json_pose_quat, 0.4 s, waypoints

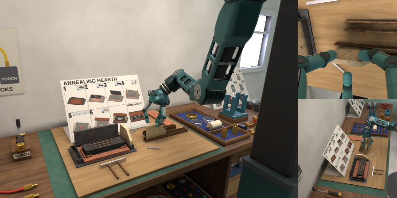R 483 1 906, 0 21 -98, -48 -85 -19, 45, tips 0 -31 152, 27 15 152, -27 15 152. Base. Camera -322 524 1320, 82 -49 -30, -51 -86 3
{"arm": {"position": [0.483, 0.001, 0.906], "rotation": [0.104, -0.963, 0.249, 0.026], "gripper": 0.045, "thumb": [0.000, -0.031, 0.152], "index": [0.027, 0.015, 0.152], "middle": [-0.027, 0.015, 0.152]}, "base": [0.000, 0.000, 0.000]}

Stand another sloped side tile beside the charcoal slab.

{"arm": {"position": [0.484, 0.001, 0.883], "rotation": [0.101, -0.963, 0.249, 0.024], "gripper": 0.028, "thumb": [0.000, -0.021, 0.152], "index": [0.018, 0.010, 0.152], "middle": [-0.018, 0.010, 0.152]}}
